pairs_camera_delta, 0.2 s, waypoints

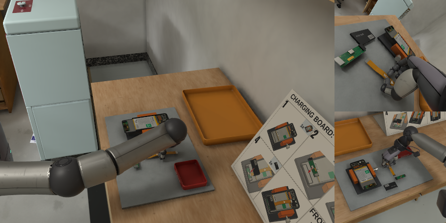R -24 137 1083, -5 80 60, -23 -59 77, 2, tips 15 27 90, 16 45 92, 6 37 55, -8 36 49. Base. Camera 1574, 1 -81 -58

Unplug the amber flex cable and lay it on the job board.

position x=+0 y=+4 z=+3 grip=-2 thumb thumb_x=+0 thumb_y=+4 thumb_z=-2 index index_x=+1 index_y=-5 index_z=-2 middle middle_x=+0 middle_y=+0 middle_z=+0 ring ring_x=+0 ring_y=+0 ring_z=+0 | base forward=+0 left=+0 turn_left=+0.0
